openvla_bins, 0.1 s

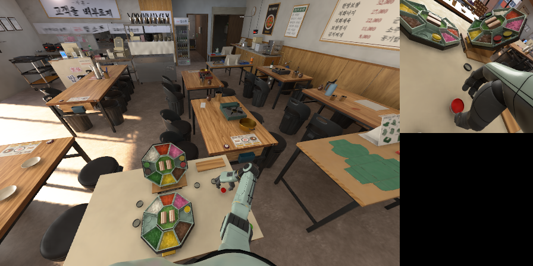R 172 381 934, 0 77 63, -94 -22 26, 55, tips 19 19 149, 31 93 150, 8 93 149, -14 48 80. Base. Head 38 40. Camera 1764, 0 -77 -64

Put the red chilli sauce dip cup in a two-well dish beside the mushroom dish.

128 133 132 128 128 128 111 128 131 128 128 126 128 128 126 128 128 128 128 128 128 128 128 128
